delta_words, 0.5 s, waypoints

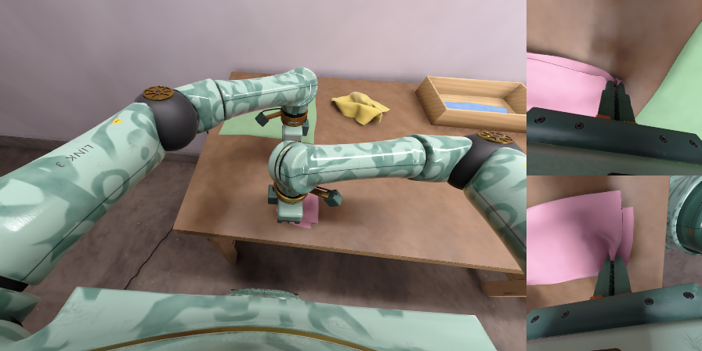R 56 462 187, 1 100 3, -6 3 -100, 4. L 76 463 389, -1 100 -5, 5 5 100, 3. Base. Camera 480, 0 84 54, 100 0 0

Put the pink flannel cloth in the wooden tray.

R right 42 up 114 away 1 cw 1 open 1 L right 31 up 112 away 3 cw 1 open 1 B500500500
